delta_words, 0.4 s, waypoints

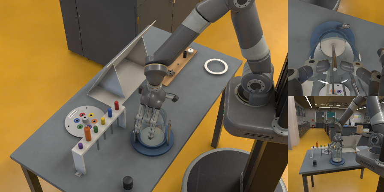R 40 1268 1076, -2 100 -5, -36 -6 -93, 20, tips 0 -25 158, 30 102 173, 0 18 160, -30 101 172. Base. Camera 1431, 0 73 69, 100 0 0

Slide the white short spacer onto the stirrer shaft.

R right 0 open 4t500500500i500521485m500504500r500523485 B500500500
